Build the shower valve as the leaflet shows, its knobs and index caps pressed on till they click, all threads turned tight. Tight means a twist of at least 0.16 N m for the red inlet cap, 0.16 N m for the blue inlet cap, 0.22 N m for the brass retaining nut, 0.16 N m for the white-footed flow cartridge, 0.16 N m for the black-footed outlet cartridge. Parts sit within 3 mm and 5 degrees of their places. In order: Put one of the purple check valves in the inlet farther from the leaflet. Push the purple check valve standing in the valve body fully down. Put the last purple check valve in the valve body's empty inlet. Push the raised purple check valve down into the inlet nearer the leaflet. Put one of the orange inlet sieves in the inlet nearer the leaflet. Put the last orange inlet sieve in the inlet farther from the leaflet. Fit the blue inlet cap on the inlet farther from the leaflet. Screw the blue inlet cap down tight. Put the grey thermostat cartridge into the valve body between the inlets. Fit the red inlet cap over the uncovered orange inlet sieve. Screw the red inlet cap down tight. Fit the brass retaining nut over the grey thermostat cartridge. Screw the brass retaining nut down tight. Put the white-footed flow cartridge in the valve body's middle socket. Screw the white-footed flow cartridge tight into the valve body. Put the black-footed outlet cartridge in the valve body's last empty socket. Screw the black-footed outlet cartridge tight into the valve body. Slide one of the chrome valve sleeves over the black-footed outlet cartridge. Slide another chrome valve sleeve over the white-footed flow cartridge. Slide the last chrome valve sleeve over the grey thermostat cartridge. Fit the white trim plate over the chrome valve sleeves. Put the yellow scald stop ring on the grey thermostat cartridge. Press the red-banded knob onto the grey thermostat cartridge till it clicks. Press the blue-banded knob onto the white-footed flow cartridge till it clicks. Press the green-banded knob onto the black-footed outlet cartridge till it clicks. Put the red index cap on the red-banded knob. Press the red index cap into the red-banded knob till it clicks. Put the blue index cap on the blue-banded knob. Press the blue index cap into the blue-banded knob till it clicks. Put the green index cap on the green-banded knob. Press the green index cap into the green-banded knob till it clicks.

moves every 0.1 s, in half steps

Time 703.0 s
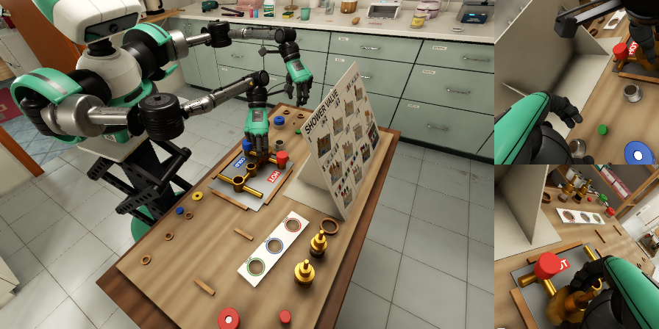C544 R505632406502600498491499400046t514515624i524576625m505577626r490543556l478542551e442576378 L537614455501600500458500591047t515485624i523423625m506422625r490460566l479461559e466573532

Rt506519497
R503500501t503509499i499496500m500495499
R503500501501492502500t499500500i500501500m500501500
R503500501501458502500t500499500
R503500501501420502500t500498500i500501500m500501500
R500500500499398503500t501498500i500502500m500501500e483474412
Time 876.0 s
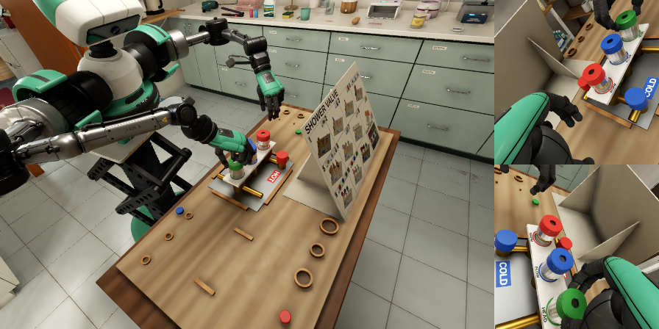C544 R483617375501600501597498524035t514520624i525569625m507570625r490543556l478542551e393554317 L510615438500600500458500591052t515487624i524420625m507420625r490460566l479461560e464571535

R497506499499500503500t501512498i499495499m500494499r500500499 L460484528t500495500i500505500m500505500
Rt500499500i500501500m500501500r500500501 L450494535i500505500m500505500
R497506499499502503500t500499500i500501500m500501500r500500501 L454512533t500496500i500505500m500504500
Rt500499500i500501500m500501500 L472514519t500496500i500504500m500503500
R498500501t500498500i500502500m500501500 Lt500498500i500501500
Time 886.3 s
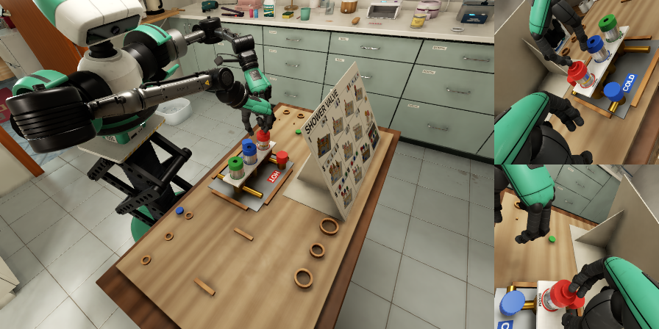C544 R501609402500600500591500541029t515525625i524569625m506569625r490541563l478540558e418547335 L500615445500600500458500591036t515479624i523428625m506428625r490460566l478461560e456572543

R496524497r500500502l501500501
R495526496
R495534494
R495542494r500499501l500499501
R495544494
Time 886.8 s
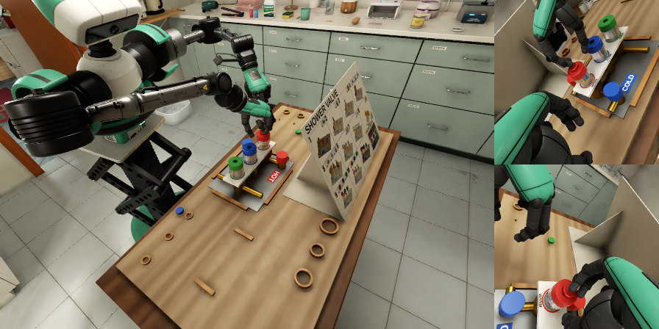C544 R501611402503600502591496541028t515525625i524568624m506569625r490540566l478539559e417549333 L499615445500600500458500591036t515479624i523428625m506428625r490460566l478461560e456572543

hold
hold
R494514492t500494500i500507502m500506500 L489504479500504500500
R489490483t500489499i500515501m500511500e494486501 L474508455500508500500
R476478449t500485499i500520500m500515500e465488476 L457512430501512502500
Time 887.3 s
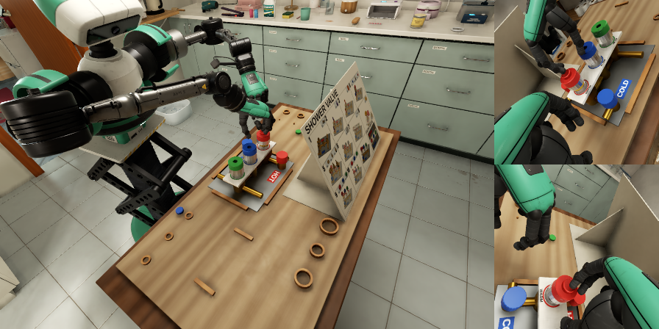C544 R499610399501600501591499541045t515518624i524579626m506576625r490540566l478539560e416548333 L496617439500600500462500592036t515479624i523428625m506428625r490460566l478461560e458572541

R462474414t500489500e432500447 L443514417500516500500
R448484392i500504500e416514438 L433516406500518500500
R443496387i500497500e409520442 L432516405500518500500
R446504388i500495500e408528449 L432518405500520500500e550500422
R448506387e407534456 L435520405498520501500e546502415
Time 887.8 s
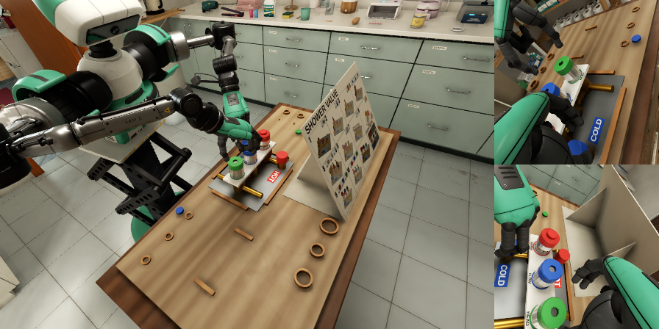C544 R485608371500600500591499541061t515509625i524585625m506585625r490540566l478539560e394552318 L478621414500600501478499598036t515479624i523428625m506428625r490460566l478461560e471573524

R445506386e408534467 L435518405498518501500
R445506386 L433518406500518500500
R446508388 L435516405499518498500
R450518391 L434518404497518499500
R458532411 L433518406498518501500e511510395
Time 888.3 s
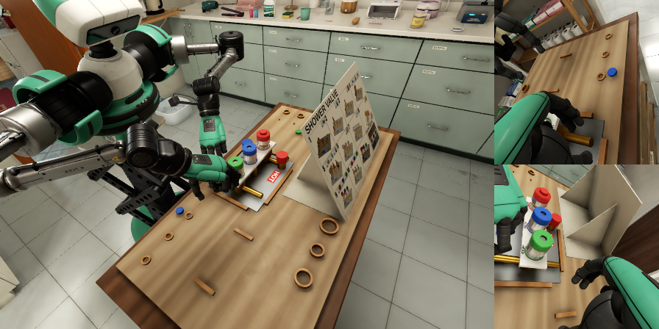C544 R472610344500600500591500541060t515509625i524584625m506585625r490540566l478539560e370563312 L463626391500600501493499600036t515479624i523428625m506428625r490460566l478461560e480576498

R469540437 L433518406498520501500e503508393
R485526467 L435518405498520501500e494510393
R494510489 L436520407498518501500e486514395
R500500500 L440520412497516499500
L445522420497516499500
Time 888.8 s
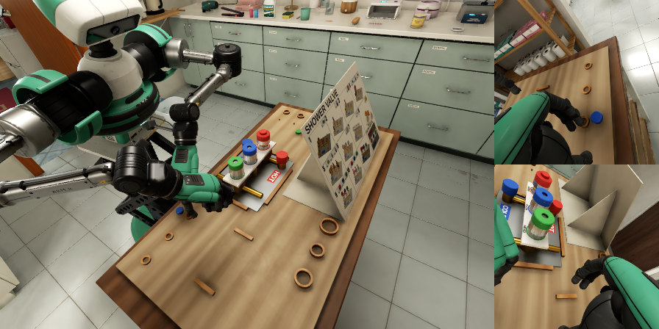C544 R468616335500600500591500541060t515509625i524584625m506585625r490540566l478539560e365566311 L446631366500600501511499599036t515479624i523428625m506428625r490460566l478461560e478578469

L457524439498512501500
L472524458500508500500
L487516480
hold
L503500501498500501500
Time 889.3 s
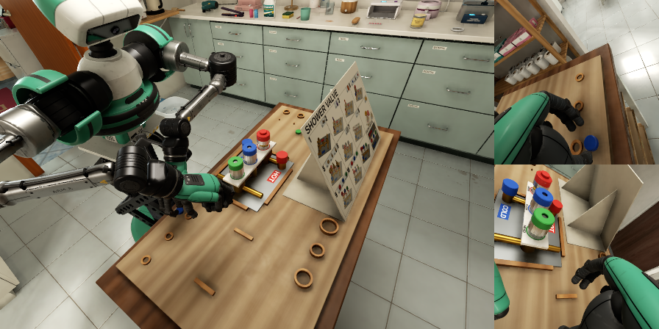C544 R468616335500600500591500541060t515509625i524584625m506585625r490540566l478539560e365566311 L439636356500600501517499598036t515479624i523428625m506428625r490460566l478461560e473582458

hold
hold
L498518501
L496536502499500498500
L498536501
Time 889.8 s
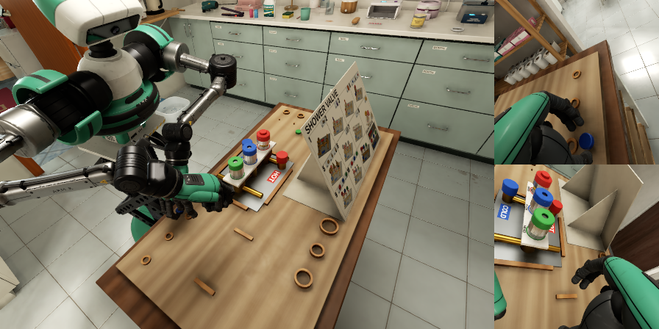C544 R468616335500600500591500541060t515509625i524584625m506585625r490540566l478539560e365566311 L438641356500600501518499598036t515479624i523428625m506428625r490460566l478461560e473584459

L499526503
hold
L500504500
hold
L500500500
Lt500498500i500502500m500502500
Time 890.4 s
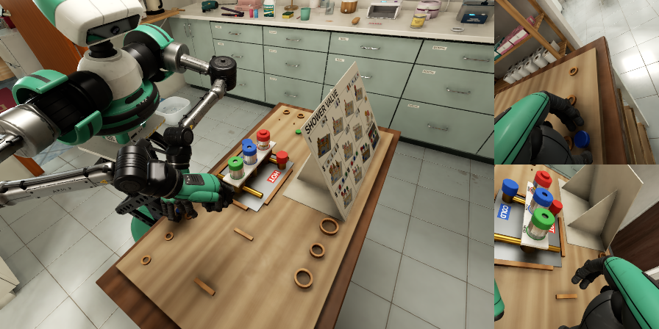C544 R468616335500600500591500541060t515509625i524584625m506585625r490540566l478539560e365566311 L439643356500600500518500598036t515479624i523428625m506428625r490460566l478461560e473586459

Lt500496500i500504500m500504500
Li500504500
Lt500497500i500504500m500504500
Lt500497500i500504500m500504500
Li500504500m500504500
